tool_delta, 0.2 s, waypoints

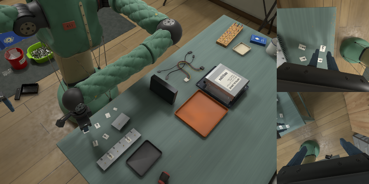R -482 671 378, 0 100 0, -82 0 -57, 110. L -214 876 449, 0 100 0, -52 0 86, 26. Camera 919, 2 81 59, 100 -3 0

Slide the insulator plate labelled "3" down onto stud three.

R500500500 L499500516500500500500
